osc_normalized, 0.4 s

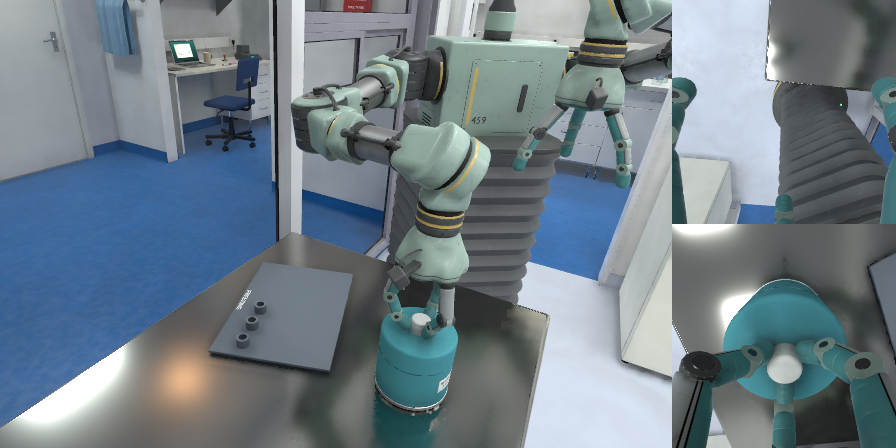R 594 -302 118, 2 -1 -100, -97 -26 -2, 22, tips 0 -18 146, 16 10 147, -17 10 146. L 450 -43 308, 0 0 -100, 0 -100 0, 142, tips 0 82 147, 71 -41 147, -71 -41 147. Base. Camera 1069 -500 517, -88 13 -45, 12 99 5

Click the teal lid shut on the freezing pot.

[0.000, 0.000, -0.056, 0.000, 0.000, 0.000, 0.90, 0.000, 0.022, -0.010, -0.033, -0.018, -0.025, 0.032, -0.018, -0.020, -0.003, 0.002, 0.001, 0.000, 0.000, 0.000, -1.00, 0.000, 0.000, 0.000, 0.000, 0.000, 0.000, 0.000, 0.000, 0.000, 0.000, 0.000, 0.000]
